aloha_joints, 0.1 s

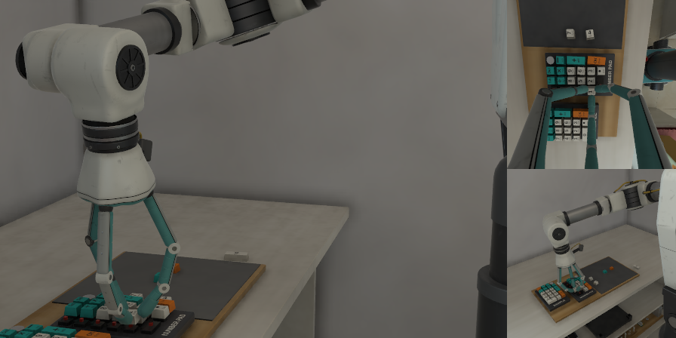R joints 73 12 -93 83 -109 90 105, 456 50 53, -2 -16 -99, -85 53 -7, 14, tips 0 -14 199, 12 7 199, -10 6 199. Torso joints 397. Base. Camera 138 891 399, 20 -96 -20, -98 -20 1
[1.273, 0.205, -1.621, 1.447, -1.896, 1.579, 1.840, 0.08, 0.000, -0.014, 0.199, 0.012, 0.007, 0.199, -0.010, 0.006, 0.199, 0.397, 0.000, 0.000, 0.000]

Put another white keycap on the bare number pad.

[1.266, 0.211, -1.625, 1.457, -1.911, 1.562, 1.843, 0.00, 0.000, -0.013, 0.199, 0.011, 0.006, 0.199, -0.009, 0.006, 0.199, 0.397, 0.000, 0.000, 0.000]
